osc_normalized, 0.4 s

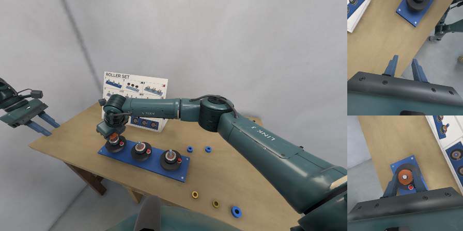R 510 202 105, 29 41 -86, 80 -60 -2, 37. L 540 439 146, -3 -34 -94, -100 9 0, 38. Base. Camera 115 -14 490, 78 -12 -61, -16 -99 0

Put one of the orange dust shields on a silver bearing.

[-0.001, 0.000, -0.084, 0.000, 0.000, 0.000, 1.00, 0.000, 0.000, 0.000, 0.000, 0.000, 0.000, 0.32, 0.000, 0.000, 0.000]
